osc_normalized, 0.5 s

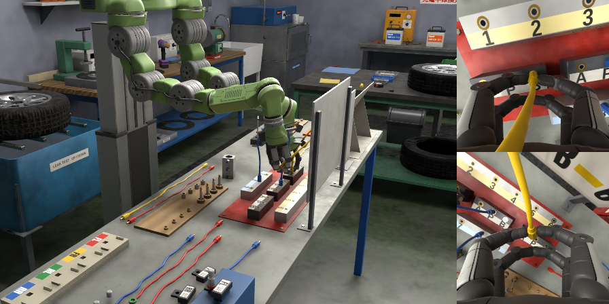R 661 -193 154, 13 11 -99, 59 -81 -1, 9, tips 17 -13 131, 18 12 131, -18 5 129, -18 -5 129. L 601 51 37, 11 -3 -99, -19 -98 1, 9, tips 18 13 129, 18 -13 130, -18 -6 129, -18 4 129. Base. Camera 1174 -1549 720, -43 84 -34, 89 46 1

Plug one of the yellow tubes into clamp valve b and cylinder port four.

[0.000, 0.000, 0.000, 0.000, 0.000, 0.000, 1.00, 0.000, 0.000, 0.000, 0.000, 0.000, 0.000, 0.000, 0.000, 0.000, 0.000, 0.000, 0.000, -0.006, 0.002, -0.027, 0.000, 0.000, 0.000, 1.00, 0.000, 0.000, 0.000, 0.000, 0.000, 0.000, 0.000, 0.000, 0.000, 0.000, 0.000, 0.000, 0.000, 0.000, 0.000]
